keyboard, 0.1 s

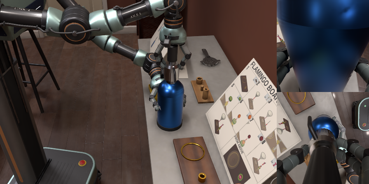R 104 538 895, 1 100 -1, -95 2 30, 45, tips 0 -32 145, 12 30 146, -12 30 146. L 104 722 898, 27 26 -93, -96 0 -28, 92, tips 0 56 146, 12 -53 147, -12 -53 147. Base. Camera 815, -2 59 81, 100 3 0

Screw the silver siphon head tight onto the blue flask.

R> f1 e3 x15 L> r1 w1 x15
